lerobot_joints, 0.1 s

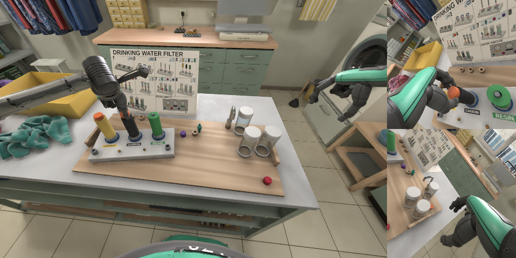R joints 73 83 -60 110 94 -63 -5, 472 -326 1122, 2 1 -100, 86 51 2, 68, tips 15 5 124, 24 89 125, 6 89 125, -10 40 66, -22 39 60. L joints 68 69 -68 119 45 -91 87, 478 315 1033, 0 0 -100, -77 -64 0, 25, tips 14 -26 124, 24 -65 125, 5 -66 126, -10 -42 56, -22 -42 51. Torso joints 335. Base. Head 7 45. Camera 100 10 1391, 67 9 -74, 12 -99 -1
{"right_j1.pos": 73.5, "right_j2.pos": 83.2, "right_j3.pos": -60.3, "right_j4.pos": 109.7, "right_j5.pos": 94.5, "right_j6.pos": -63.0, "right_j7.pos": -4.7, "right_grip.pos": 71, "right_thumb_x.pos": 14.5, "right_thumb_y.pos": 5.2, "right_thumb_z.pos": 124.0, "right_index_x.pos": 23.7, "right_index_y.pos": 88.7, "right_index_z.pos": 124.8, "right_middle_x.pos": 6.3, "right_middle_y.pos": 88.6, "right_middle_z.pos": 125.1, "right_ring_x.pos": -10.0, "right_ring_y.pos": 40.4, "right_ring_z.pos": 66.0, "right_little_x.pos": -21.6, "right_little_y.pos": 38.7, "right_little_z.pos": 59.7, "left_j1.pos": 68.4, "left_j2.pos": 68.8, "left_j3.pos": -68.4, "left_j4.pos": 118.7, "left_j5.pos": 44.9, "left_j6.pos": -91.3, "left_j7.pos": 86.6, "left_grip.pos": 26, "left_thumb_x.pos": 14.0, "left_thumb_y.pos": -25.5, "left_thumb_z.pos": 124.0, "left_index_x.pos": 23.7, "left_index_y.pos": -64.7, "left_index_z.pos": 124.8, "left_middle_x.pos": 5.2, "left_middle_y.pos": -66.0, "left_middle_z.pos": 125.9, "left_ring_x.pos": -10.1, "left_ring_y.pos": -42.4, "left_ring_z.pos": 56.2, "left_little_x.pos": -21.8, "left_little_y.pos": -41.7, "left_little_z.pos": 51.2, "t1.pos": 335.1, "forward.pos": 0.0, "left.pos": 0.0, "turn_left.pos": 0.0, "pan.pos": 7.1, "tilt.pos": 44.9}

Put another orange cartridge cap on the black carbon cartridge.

{"right_j1.pos": 73.5, "right_j2.pos": 83.2, "right_j3.pos": -60.3, "right_j4.pos": 109.7, "right_j5.pos": 94.4, "right_j6.pos": -63.0, "right_j7.pos": -4.7, "right_grip.pos": 71, "right_thumb_x.pos": 14.6, "right_thumb_y.pos": 5.4, "right_thumb_z.pos": 124.0, "right_index_x.pos": 23.7, "right_index_y.pos": 89.2, "right_index_z.pos": 125.0, "right_middle_x.pos": 6.2, "right_middle_y.pos": 88.3, "right_middle_z.pos": 125.2, "right_ring_x.pos": -10.1, "right_ring_y.pos": 40.5, "right_ring_z.pos": 65.2, "right_little_x.pos": -21.4, "right_little_y.pos": 38.6, "right_little_z.pos": 59.7, "left_j1.pos": 68.1, "left_j2.pos": 68.7, "left_j3.pos": -68.5, "left_j4.pos": 118.5, "left_j5.pos": 44.6, "left_j6.pos": -91.0, "left_j7.pos": 86.8, "left_grip.pos": 10, "left_thumb_x.pos": 16.2, "left_thumb_y.pos": -52.4, "left_thumb_z.pos": 115.1, "left_index_x.pos": 21.8, "left_index_y.pos": -52.7, "left_index_z.pos": 121.0, "left_middle_x.pos": 5.2, "left_middle_y.pos": -50.5, "left_middle_z.pos": 119.5, "left_ring_x.pos": -10.6, "left_ring_y.pos": -41.9, "left_ring_z.pos": 56.6, "left_little_x.pos": -21.2, "left_little_y.pos": -40.9, "left_little_z.pos": 52.0, "t1.pos": 335.1, "forward.pos": 0.0, "left.pos": 0.1, "turn_left.pos": 0.0, "pan.pos": 7.2, "tilt.pos": 44.9}
